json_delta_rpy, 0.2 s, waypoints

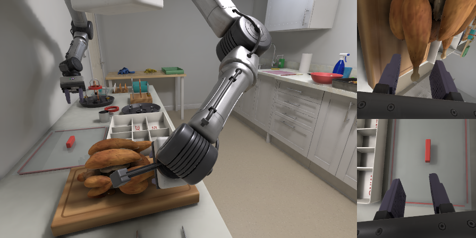R 111 -201 167, 41 56 -72, 81 -59 0, 40. L 286 375 121, -43 -65 -63, -46 -44 77, 48. Base. Camera 599 613 393, -80 -47 -36, -51 86 -1

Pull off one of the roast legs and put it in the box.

{"right": {"position": {"x": 0.5, "y": 0.1, "z": 0.0}}, "left": {"position": {"x": -8.5, "y": -12.8, "z": -16.0}, "rotation": {"roll": 0.1, "pitch": 0.0, "yaw": 0.0}}, "base": {"forward": -0.2, "left": -0.1, "turn_left": 0.0}}
